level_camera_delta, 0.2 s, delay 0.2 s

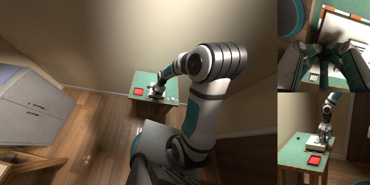R 176 751 435, 0 100 0, 74 0 67, 20, tips 0 -18 146, 17 -5 147, 10 14 146, -10 15 146, -17 -6 147. Camera 834, 0 86 51, 100 0 0

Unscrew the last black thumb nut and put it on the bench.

R500500499500401500485t500509496i487502493m494492495r507490494l513505493
